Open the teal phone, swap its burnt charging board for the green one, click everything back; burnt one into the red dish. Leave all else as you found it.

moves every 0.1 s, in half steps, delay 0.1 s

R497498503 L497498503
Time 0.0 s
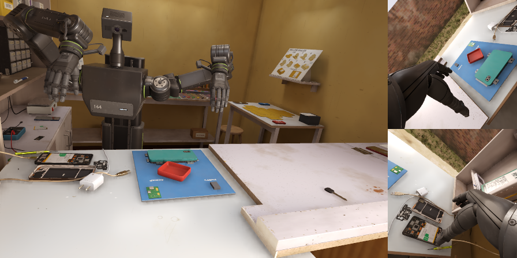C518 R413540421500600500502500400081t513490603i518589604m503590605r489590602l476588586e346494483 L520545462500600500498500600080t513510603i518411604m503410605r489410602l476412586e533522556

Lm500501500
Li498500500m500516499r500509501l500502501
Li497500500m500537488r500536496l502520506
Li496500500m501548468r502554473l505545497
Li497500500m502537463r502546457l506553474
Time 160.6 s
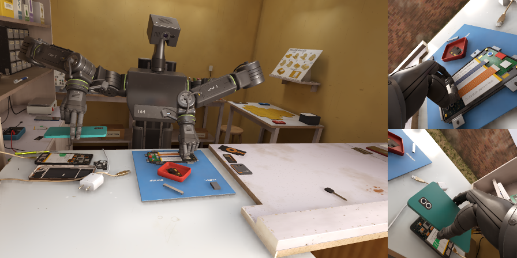C518 R418567421493600497530499405072t514498605i519582605m505582606r491536547l481535543e351519488 L498590442497600499470500595003t515472591i515450592m506462553r492465547l482465543e556517497

Rt500535498 Lm500501504
Lm500500503r500501503l500500501
Lm500500502r500500502
Ll500500501
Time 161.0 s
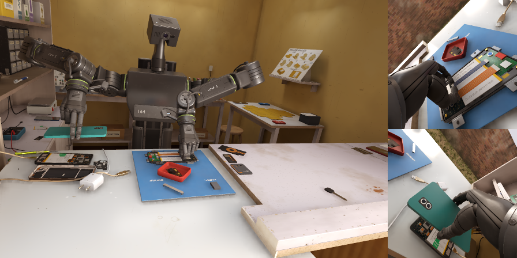C518 R418567421493600497530499405072t513498605i519582605m505582606r491536547l481535543e351519488 L498589442497600499470500595004t515472591i515449592m506463558r492466551l481465544e556516497

Lr500500501l500500501
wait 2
L501494502500500496500
L496490502501500493500t500497500i500503500m500501505r500500504l501502505
L480488498t500495500i500505500
L461488490i500505500
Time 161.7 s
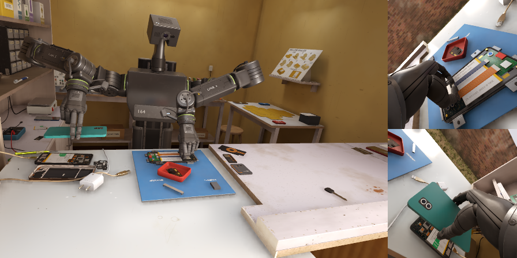C518 R418567421492600497530499405072t513498605i519582605m505582606r491536547l481535543e351519488 L498589442499600499470500595002t515471591i515450592m506464560r492466553l482466547e554515496

L451494488t500496500i501505500e451492471
L451502488t500497500i501505499
L466508492t500497500
Rt500535498i500482501 L484510498500500500500t500496500
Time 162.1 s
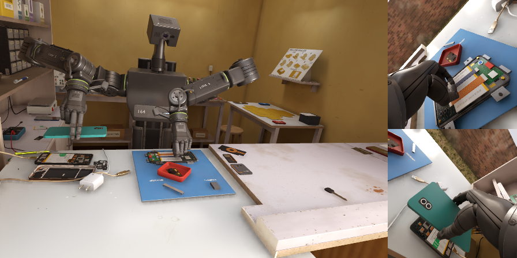C518 R418567421492600497530499405072t513498605i519582605m505582606r491536547l481535543e352519488 L490588440500600500470500595000t515467591i516456592m506464563r492466555l482467550e547514491

L496512502t500499499i500502499m500499499
L501512502t500498498i500503498m500500498r500500498l500500498
L501512502t501496497i501506497m500500497
L501510502t501494497i501507497m500500497r500500497
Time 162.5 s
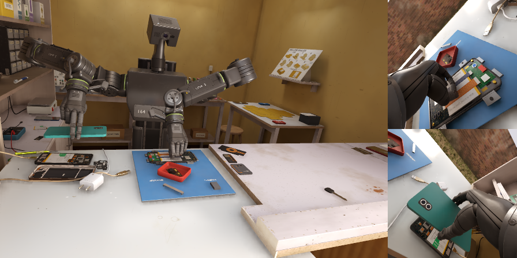C518 R418567421492600497530499405072t512498605i520582605m506583606r491536547l481535543e352519488 L489589440500600500470500595000t514466590i516457591m506464561r492466555l482467549e546515490

Lm500500497l501500498
Lm500500497r500500498
Lr500500498l501499498
Lt501494497m500500497r500500498l500500498
Lr500500498
Lm500500497r500500498l500500498
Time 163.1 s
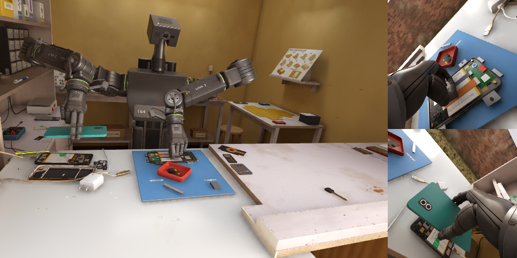C518 R418567421492600497530499405072t512498605i520582605m506583606r491536547l481535543e352519488 L489590440500600499470501595000t514466589i516457590m506463556r492466550l482467545e546515490

L502506504r500500498
L501498502r500499498l500499498
L500488496502506499500t501495498i501505498r500500499l500500499
Rt503535498i498482501 L501474482502512499500t501499499i500499499m500500503r500500502l500500501
L504466464500522500500t500504500i499493500m500501506r500501505l500501505
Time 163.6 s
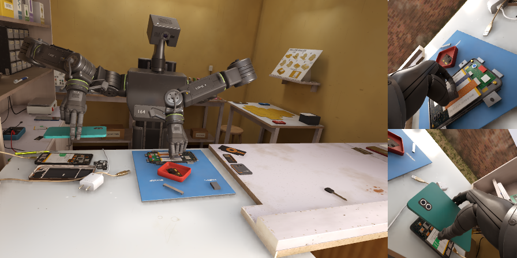C518 R418567421493600497530499405072t512498605i520582605m506582606r491536547l481535543e352519488 L489588438500600500473500596000t514466590i516458591m506464554r492466549l482466544e547515491

L509466444500534500500t500506501i498491501m500501506l500501504
L512474425500542500500m499500505e513512501
L512480410502546499500m499499503r500500502l500500501e505520491
L514484399502548499500i500499500l500500501e497528484
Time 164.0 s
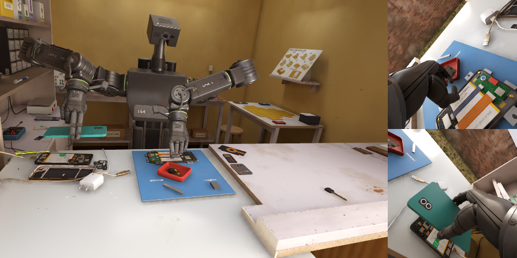C518 R418567421493600497530499405072t513498605i519582605m505582606r491536547l481535543e351519488 L490583427501600502494498600002t514471591i515449592m505464561r492467553l482467548e549516491

L513488392500548500500e489540474
L514492390501548502500r500500501l500500501e482550467
L513498392499548503500m500500501l500500502e475562461
L514504399498548501500e467570458
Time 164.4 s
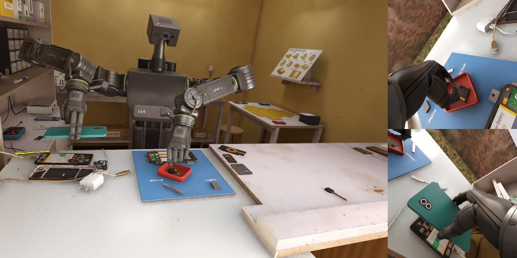C518 R418567421492600497530499405072t513498605i519582605m505582606r491536547l481535543e351519488 L492582409501600504522496598003t514472591i515449592m505464562r492467555l482467549e546524486

L513508408498548501500e455572456
Rt500535498 L510512422500544500500
L507516439500540500500
L505518461500530500500
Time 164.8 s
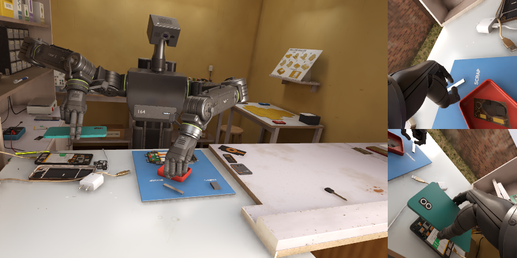C518 R418567421492600497530499405072t513498605i519582605m505582606r491536547l481535543e351519488 L494584394502600504546495588003t514472591i515449592m505464562r492467555l482467550e538535480

L503514481
L502506495498506501500
hold
hold
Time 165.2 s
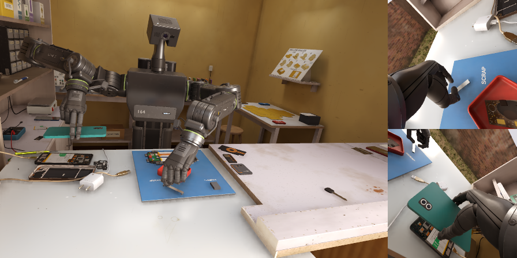C518 R418567421493600497530499405072t512498605i519582605m505582606r491536547l481535543e351519488 L494585391502600503553496585003t514472591i515449592m505464562r492467555l482467550e535538478

hold
L504510505
L507518506
L507522506
L504520505
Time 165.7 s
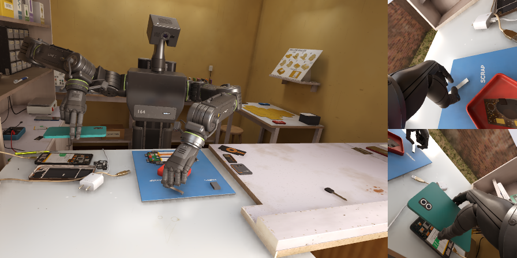C518 R418567421493600497530499405072t512498605i519582605m505582606r491536547l481535543e351519488 L495587392502600503553496585003t514472591i515449592m505464562r492467555l482467550e536539478

L502516504
L502512504
hold
hold
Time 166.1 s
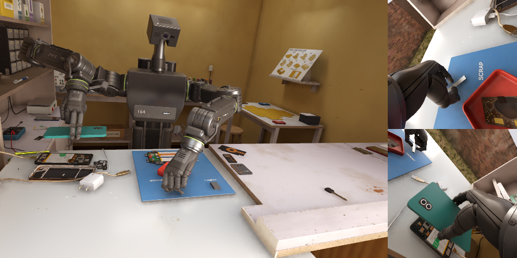C518 R418567421493600497530499405072t512498605i519582605m505582606r491536547l481535543e351519488 L495590392502600503553496585003t514472591i515449592m505464562r492467555l482467550e536541478

L502500504
Lt500495499i500505500
hold
hold
Lt500501500i500501500
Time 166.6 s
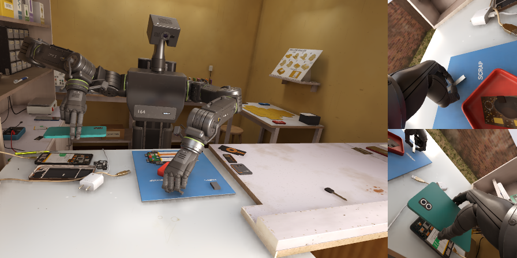C518 R418567421493600497530499405072t512498605i519582605m505582606r491536547l481535543e351519488 L495590392502600503553496585000t514469591i515452592m505464562r492467555l482467550e537541478

Rt502535498m499483499 Lt501499499i501503498m500500499r500499500l501500499
Lt501497498i501504497m500500497r500500498l501500498
Lt501496498i501505497
Li500504498m500500497r500500497l500500498
Li500503499m500500497l500500498
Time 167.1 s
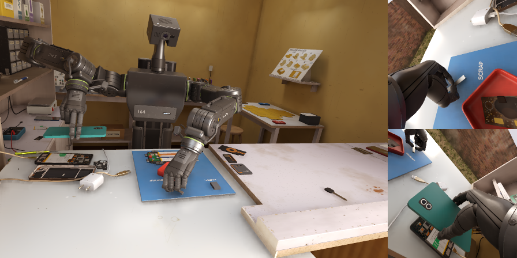C518 R418567421493600497530499405072t513498605i519582605m505582606r491536547l481535543e351519488 L495590392502600503553496585000t515469590i516453591m505464560r492467553l483467549e536541478

Lr500500498
Lm500500498r499500498l500500498
Lm500499498
L502496504
L498482512500502500500
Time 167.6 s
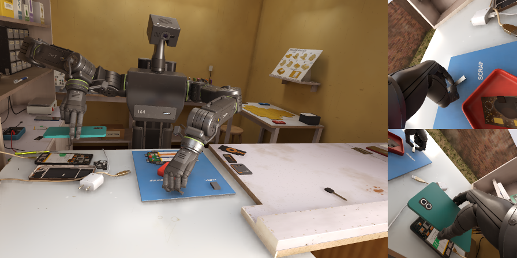C518 R418567421493600497530499405072t513498605i519582605m505582606r491536547l481535543e351519488 L495590392502600503553496585000t515469590i516453591m505463556r491467550l482467546e536541478

L494464522500506500500r500499499l500499499
L486452543500518500500
L477452564500530500500e536472519
L468458585500538500500e545472524
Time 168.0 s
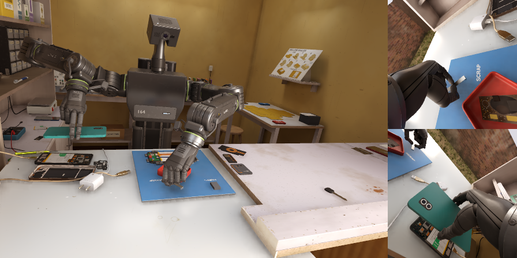C518 R418567421493600497530499405072t513498605i519582605m505582606r491536547l481535543e351519488 L493585396503600503557496582000t515469590i516453591m505463556r491466549l482466545e541537480

L462468601501542502500e552478530
L458478611501542502500e548484527
L458486616501542502500e547490528
L456496616500542500500e538496523
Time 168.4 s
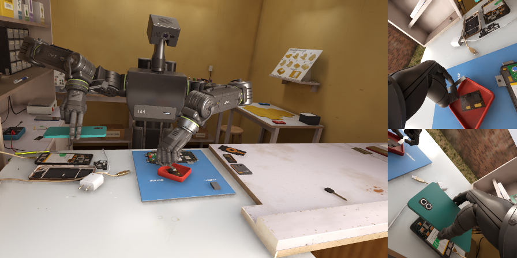C518 R418567421493600497530499405072t513498605i519582605m505582606r491536547l481535543e351519488 L487580412503600502575496566000t515469590i516453591m505463556r492466549l482466545e550533485

L457506614502542499500e533504521
L460516606503544501500e526512515
L463524594503544501500
L474532572503536501500
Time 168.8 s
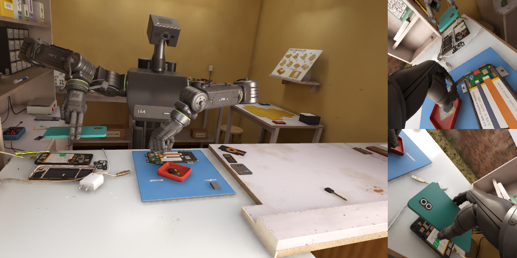C518 R418567421493600497530499405072t513498605i519582605m505582606r491536547l481535543e351519488 L480582430504600501589496546000t515469590i516453591m505463556r492466549l482466545e555534489

L482536551503526501500
L490526528
L495514515
L499504507500502500500
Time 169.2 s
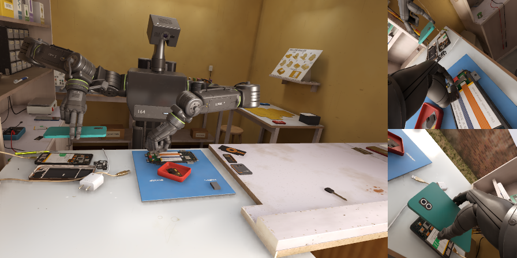C518 R418567421493600497530499405072t513498605i519582605m505582606r491536547l481535543e351519488 L477587437504600501594496533000t515469590i516453591m505463556r492466549l482466545e556537489

hold
hold
Rt501535498i500482501m501483499
L501502502
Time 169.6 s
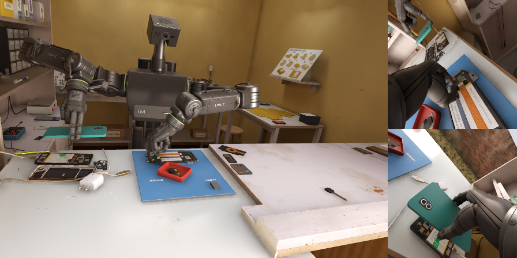C518 R418567421493600497530499405072t513498605i519582605m505582606r491536547l481535543e351519488 L476587438504600501594496533000t515469590i516453591m505463556r492466549l482466545e556537489

L501510502
L503514501500498500500
L503512503
hold
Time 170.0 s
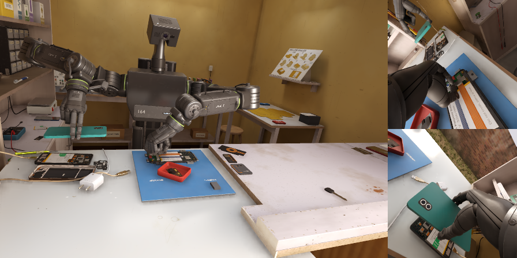C518 R418567421493600497530499405072t512498605i520582605m506582606r491536547l481535543e351519488 L477589438504600502594496533000t515469590i516453591m505463556r492466549l482466545e556538489

L501502502
Lt500498499i500501499
Lt501500500i500501500
Lt500501500i500499500
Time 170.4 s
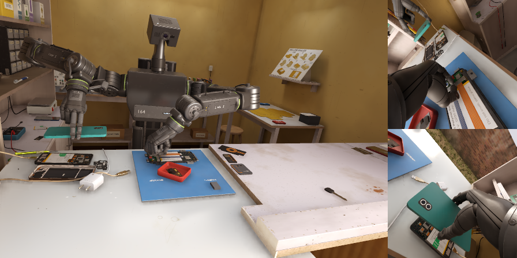C518 R418567421493600497530499405072t512498605i520582605m506582606r491536547l481535543e351519488 L477589438504600502594496534000t515469590i516453591m505463556r492466549l482466545e556538489

Lt500502500i500498500
Lt500503500i500497500
Lt500504500i499496500
hold
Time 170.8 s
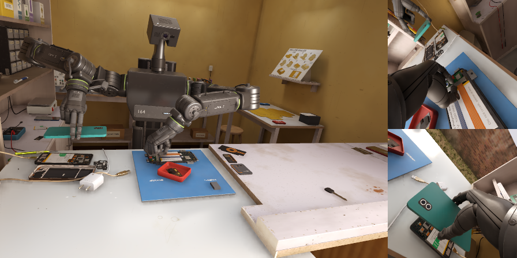C518 R418567421493600497530499405072t512498605i520582605m506582606r491536547l481535543e351519488 L477589438504600502594496534002t515472590i515450591m505463556r492466549l482466545e556538489

Lm500500502r500500502l500500501
Rt503535498i498482501m499483499
hold
Ll500500501
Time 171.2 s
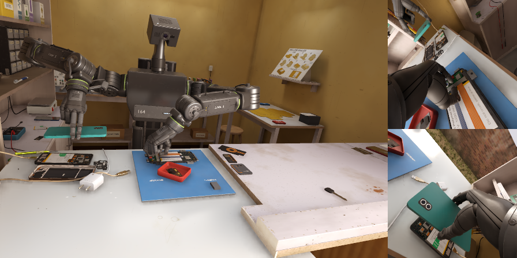C518 R418567421493600497530499405072t513498605i520582605m505582606r491536547l481535543e351519488 L477589438504600502594496534005t515473590i515449591m505463557r492466551l481466546e556538489

Li500499500
Lt500499500
Lt500499500
L502498504498500501500
L502494504498500505500i500500501
Rt500535498 L502490504497500508500t500498501i500502501m500501505r500500504l501501503
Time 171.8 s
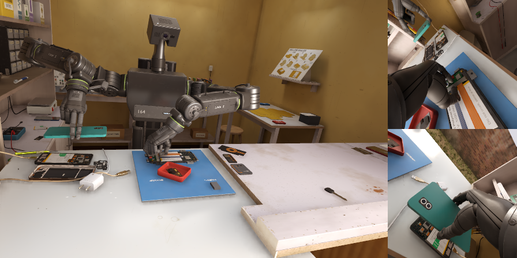C518 R418567421493600497530499405072t514498605i519582605m505582606r491536547l481535543e351519488 L477589438504600501594496534005t515473590i515448591m505463557r492466551l481466547e556538489

L504490500t500496501i500504501
L506494498i501505500
L506498498499500503500t500496500i501505500
L502502499t500497500i501506500
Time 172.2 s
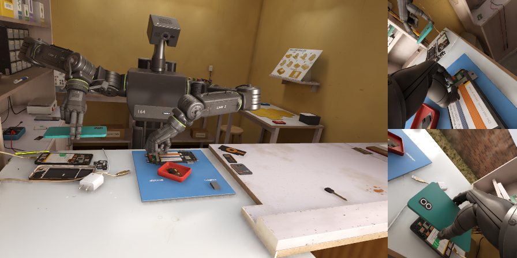C518 R418567421493600497530499405072t513498605i519582605m505582606r491536547l481535543e351519488 L477588437500600500594500534000t515469591i515452592m505464562r492466555l482467550e557539490

L501504502t500497499i500505499
L501506502t500497499i500504499
L502508504t500496499
L501510502t500501500i500501500
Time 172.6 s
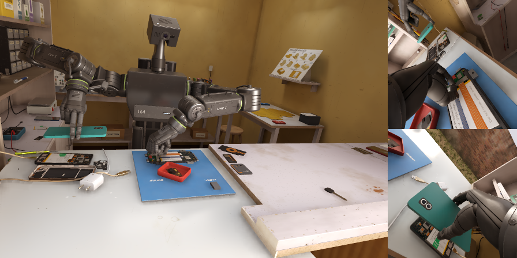C518 R418567421493600497530499405072t513498605i519582605m505582606r491536547l481535543e351519488 L477589437500600500594500534000t515467590i516456591m505464562r492466555l482467550e557539490

L502512504t500499499i500503499m500500499r500500499
L502514504t501497498i501505498m500500498r500500498l500500498
L503514503t501494497i501506497m500500497l501500498
Lm500500497r500500498
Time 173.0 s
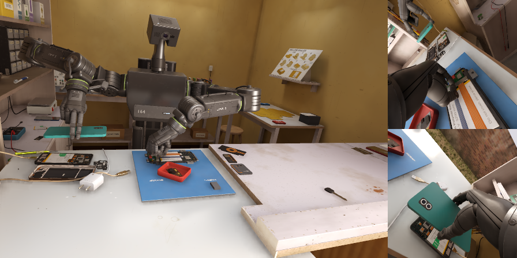C518 R418567421493600497530499405072t513498605i519582605m505582606r491536547l481535543e351519488 L477589437499600500594501534000t514467589i516457590m505464561r492466554l482467549e557540490

Lm500500497r500500498l501499498
Lm500500497r500500498
hold
Lm500500497r500500498l500500498
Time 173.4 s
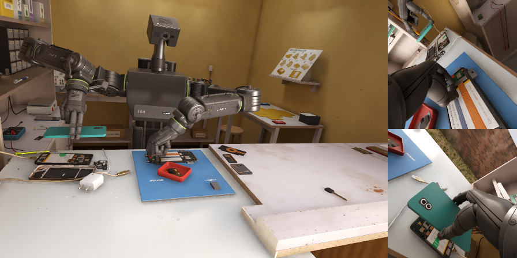C518 R418567421493600497530499405072t513498605i519582605m505582606r491536547l481535543e352519488 L477590437499600500594501534000t514466589i516458590m505464557r492466552l483466547e557540490

Lr500500498
Lm500500497r500500498l500500498
L502506504r500500498l500500498
L501500502m500499498r500499498
L511488500t501497500i501502500m500499500r500500499
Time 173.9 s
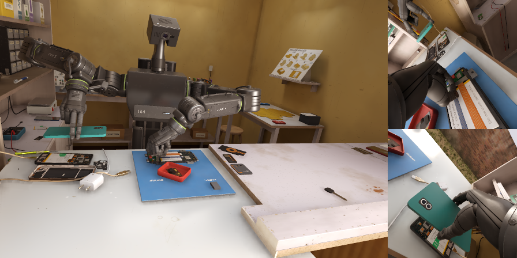C518 R418567421493600497530499405072t513498605i519582605m505582606r491536547l481535543e352519488 L477589437500600500594501534000t514466589i516458590m505464553r492466549l482466544e557540490

L530476498t499509505i498490504m500500502r500500502l500500502e511486511
L557468496t499522505i497476504m500500508r500501503l500499504
L584466493t498526504i496472503r500500506l500501505
L606474490m500500506r500500505
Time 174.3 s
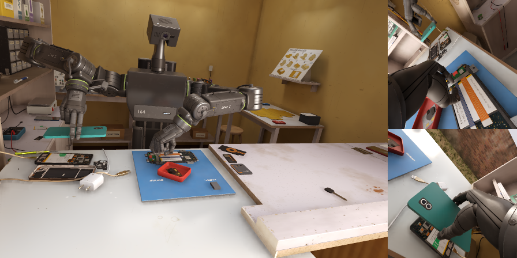C518 R418567421493600497530499405072t513498605i519582605m505582606r491536547l481535543e351519488 L485585436500600500594500534020t514483595i514438595m505464559r492466552l482466547e561538493

L618480487t499510499m500500503l500500501
L622486486500502500500l500500501e542508543
L622490486r500500501l500500501
L622492486
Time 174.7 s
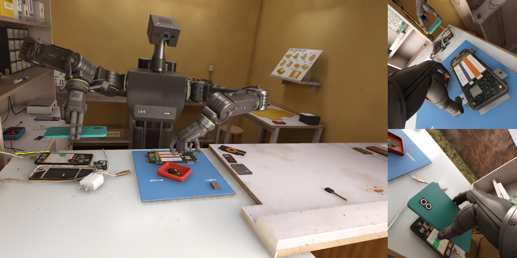C518 R418567421493600497530499405072t513498605i519582605m505582606r491536547l481535543e351519488 L505583433499600500594501533034t513493594i513428594m505464562r492466555l482467549e569540501

L622494486
L622496486
L622498486
L618500487e510504513
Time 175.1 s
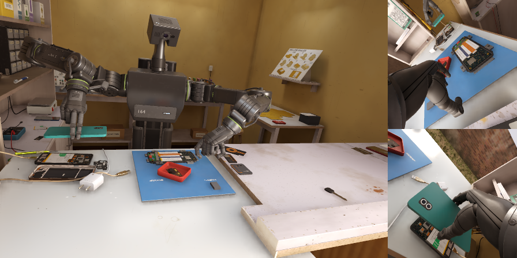C518 R418567421493600497530499405072t513498605i519582605m505582606r491536547l481535543e351519488 L525582431499600500594501533034t513493594i513428594m505464562r492466555l482467549e573543506

L615502489501502497500
L602504490
L583506491
L556508494
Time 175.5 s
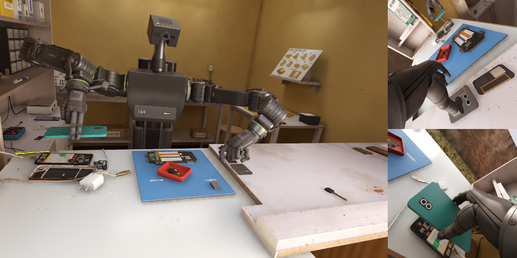C518 R418567421492600497530499405072t513498605i519582605m505582606r491536547l481535543e351519488 L543583428499600500595501532034t513493594i513428594m505464562r492466555l482467549e574544507

L530506498
hold
hold
hold
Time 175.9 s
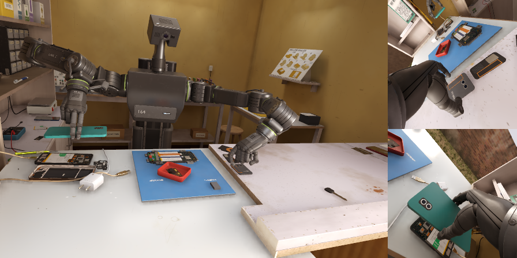C518 R418567421492600497530499405072t513498605i519582605m505582606r491536547l481535543e351519488 L547584428500600500595500532034t513493594i513428594m505464562r492466555l482467549e574544506

hold
hold
L498498501
L496498502
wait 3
L500508504
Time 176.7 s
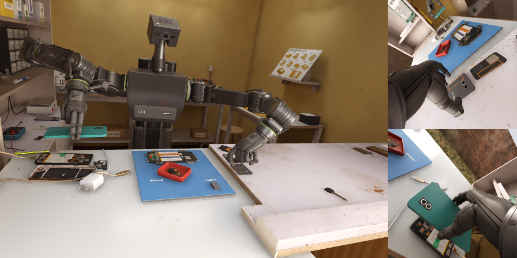C518 R418567421492600497530499405072t513498605i519582605m505582606r491536547l481535543e351519488 L547584428500600500595500532034t513493594i513428594m505464562r492466555l482467549e574544506

L502518506
L502522506
L502520504t500499498i500502497
L499516503t500498500i500501500
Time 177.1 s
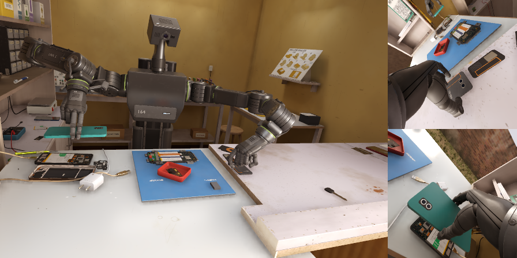C518 R418567421492600497530499405072t513498605i519582605m505582606r491536547l481535543e351519488 L547587428500600500595500532034t513493593i513429594m505464562r492466555l482467549e574546507

L499512503t500494500i500506499m500500499r500500499l501500499
Lt500498498i500501500m499500500r499500500l501500501
Lt501493499i501506498m500500499r500500499l501500500
Lt501489498i501509497m500500497r500500498l500500498
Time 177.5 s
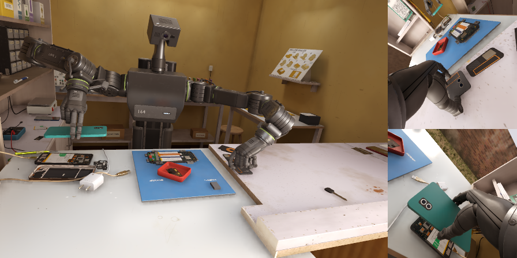C518 R418567421492600497530499405072t513498605i519582605m505582606r491536547l481535543e351519488 L547588428500600500595500532030t512490592i513432593m505464562r492466555l482467549e574546507

Lt501493499i501506498
Lt500496499i500503499r500500497
Lm500500498l500499499
Lm500500499r500499498
Lr500499499
hold
